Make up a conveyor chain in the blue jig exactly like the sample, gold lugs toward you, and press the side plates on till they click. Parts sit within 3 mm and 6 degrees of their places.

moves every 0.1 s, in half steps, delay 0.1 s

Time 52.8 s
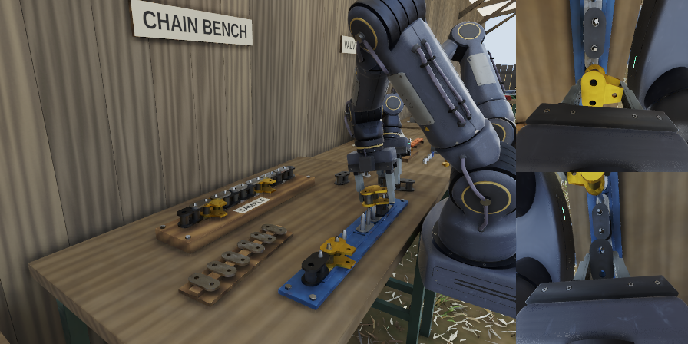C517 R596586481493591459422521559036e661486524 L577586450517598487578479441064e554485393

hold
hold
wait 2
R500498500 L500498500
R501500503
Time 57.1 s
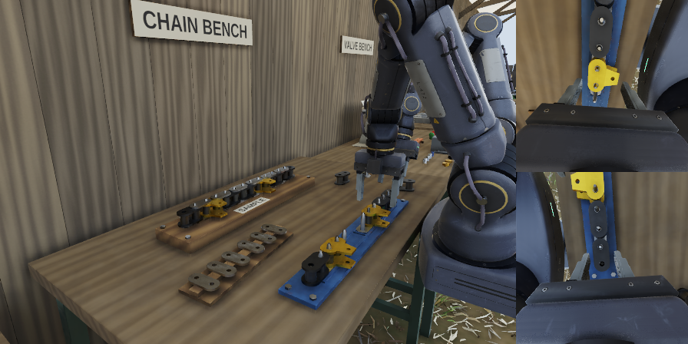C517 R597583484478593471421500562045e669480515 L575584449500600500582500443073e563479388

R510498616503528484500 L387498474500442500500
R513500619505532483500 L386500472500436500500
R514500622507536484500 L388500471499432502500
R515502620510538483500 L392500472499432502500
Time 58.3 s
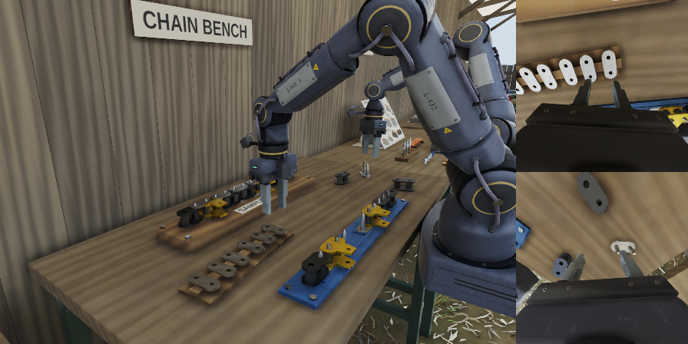C517 R604581556497600496484504599066e667486525 L508585434501600500572499570039e553487383

R505530544506514496500e487524529 L473548492500474500500
R504532521505508498500 L490540498501484503500
R503520508503504499500 L499522497499492502500
L503506499
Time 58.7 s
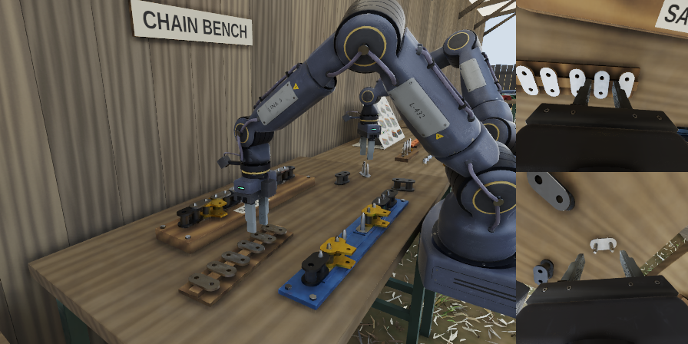C517 R605587568500600500495500600066e664491530 L500595432501600500555500583039e546492386

hold
hold
hold
hold
R501518498 L500506500502500501500
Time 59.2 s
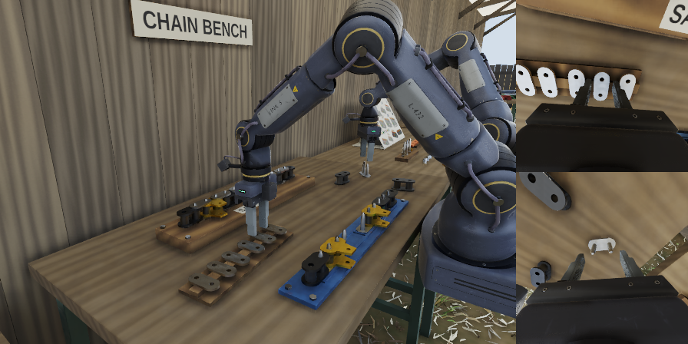C517 R606588568500600500496500600066e663491531 L500596432501600500554500584039e545492386

R501538498 L498514499
R501548498 L498518499
R501546498499498502500 L501514498
R502540496 L501510498
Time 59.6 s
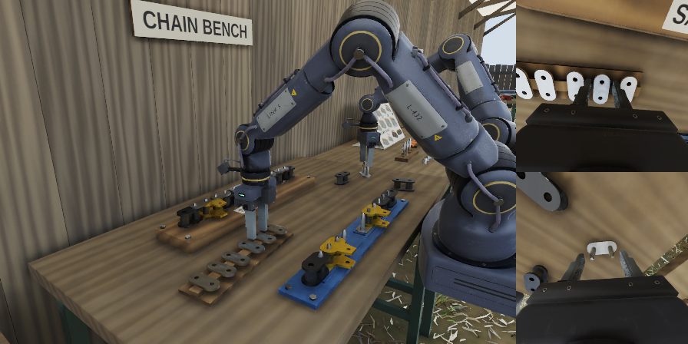C517 R605593568500600500496500600066e662494533 L500598432500600500554500584039e544494387

R503528499502500501460 L501504498502502501461
R500514500502500501460 L501502498
R501506498500500500460 L503500499500500500500
R501502498500500500460
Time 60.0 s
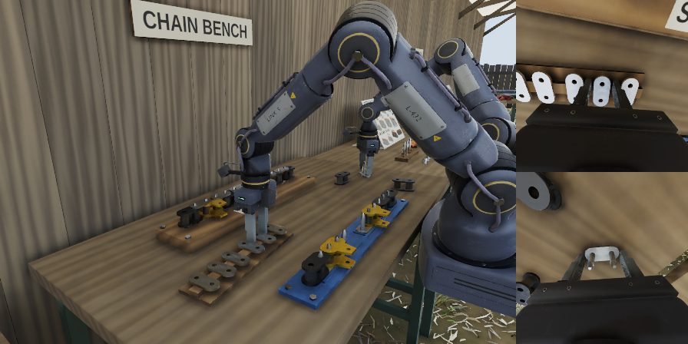C517 R605601568500600500495500600059e660496536 L499600432500600501555499584039e544494387

R501500498500500500490
R501500498500500500490
R501500498500500500490
hold
R501498498 L503496499500498500500
R501484498 L508470501500490500500
R501464498 L518442504500480500500
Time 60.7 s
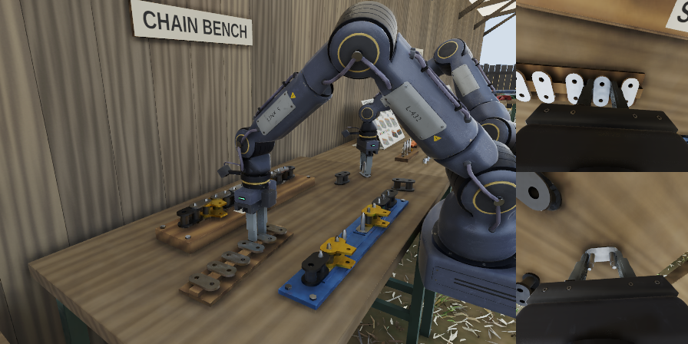C517 R605602568500600500495500600048e660496536 L500600432500600500554499584031e544494387

R503442499 L547428512500468500500
R503430499 L576436520500458500500
R503432499 L596456529500448500500
R503446499 L606474533500442500500
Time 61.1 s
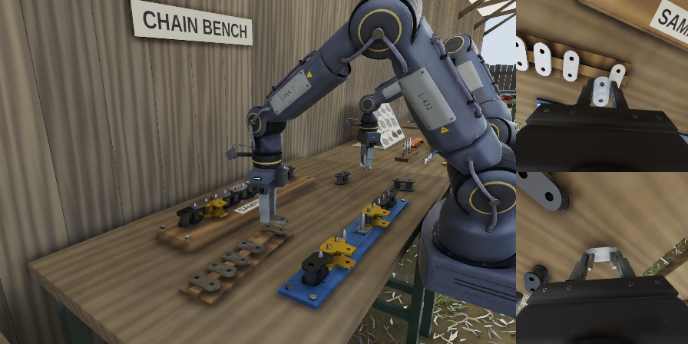C517 R605591568500600500495500600048e663492532 L509588434500600500535500594031e553486386

R500470500 L608490532500440500500e539476502
L612496534501438498500
R501498498 L610498533501436498500
L612498534501434498500
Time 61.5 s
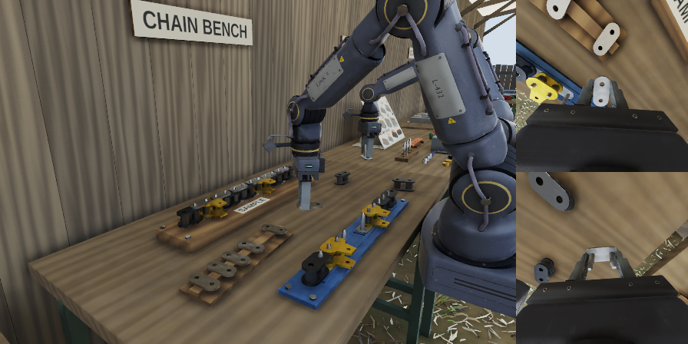C517 R605584568500600500495500600048e664490529 L531585442499600500492500600031e563479386

L612498534501436498500
L610500533501438498500
L604500531501444498500
L599498528501450498500
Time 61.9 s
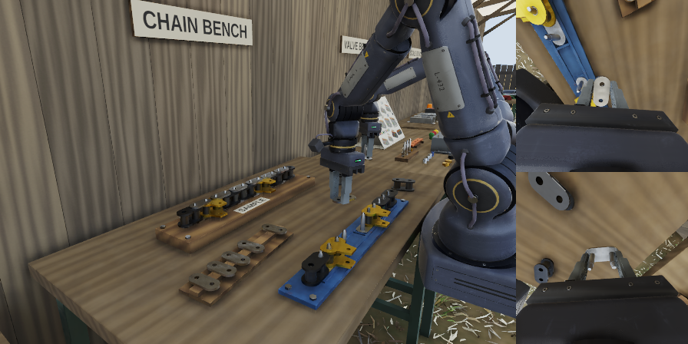C517 R606584568500600500495500600048e664490529 L555585449500600500448499586031e569476390

L587498525500460500500
L572502521500470500500
L552512516501478498500
L534518508501484498500
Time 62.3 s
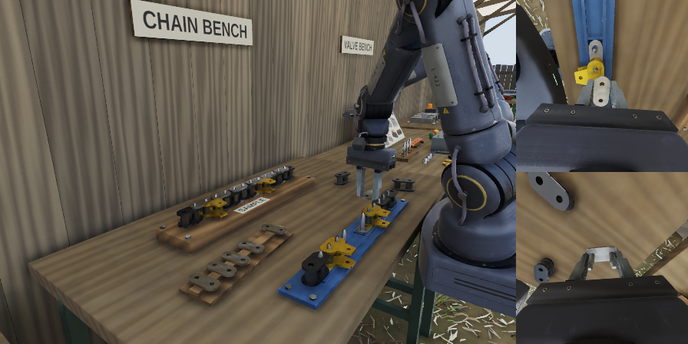C517 R606584568500600500495500600048e664490529 L572585454499600500427499568031e573474396

L516514503
hold
hold
hold
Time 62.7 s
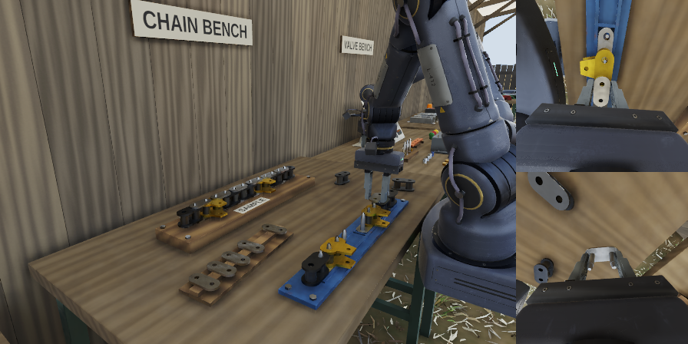C517 R606584568500600500495500600048e664490529 L578588456500600500421500561031e573474400

hold
L499508497499500502500
L498514499499502502500
L498518499499502502500
L499514497
